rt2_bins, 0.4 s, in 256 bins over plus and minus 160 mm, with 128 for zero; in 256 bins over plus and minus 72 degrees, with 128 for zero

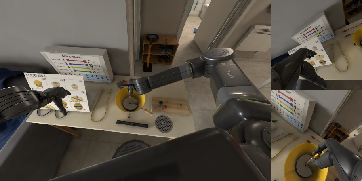R 431 -83 936, 4 22 -97, 98 -18 0, 9, tips 16 32 125, 24 54 126, 7 58 126, -10 41 61, -22 40 55. L 386 255 1028, 0 0 -100, -100 0 0, 96, tips 15 12 123, 21 -106 124, 4 -106 125, -13 -107 122, -28 -104 102. Base. Head -16 54. Camera 62 -18 1466, 56 -16 -81, -27 -96 0

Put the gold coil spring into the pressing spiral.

0 128 128 123 128 128 128 255 128 128 128 128 128 128 128 128 128 128 128 128 128 128 128 128 128 128 128 128 128 0 128 128 128 128 128 128 128 128 128 128 128 128 128 128 128 128 128 128 128 128
